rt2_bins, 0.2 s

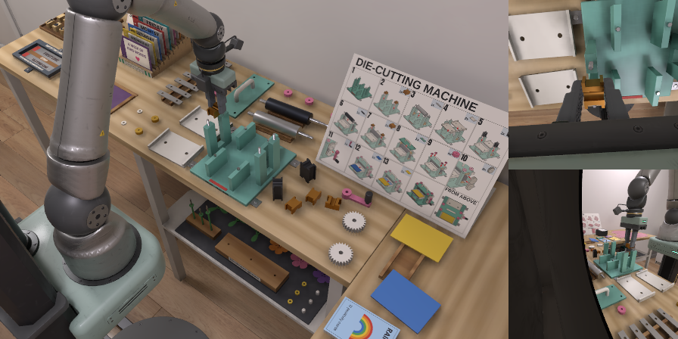R 496 78 163, 0 1 -100, 1 -100 -1, 25. Camera -168 -634 981, 50 45 -74, 63 -78 -5

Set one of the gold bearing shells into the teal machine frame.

0 128 128 124 128 128 128 217
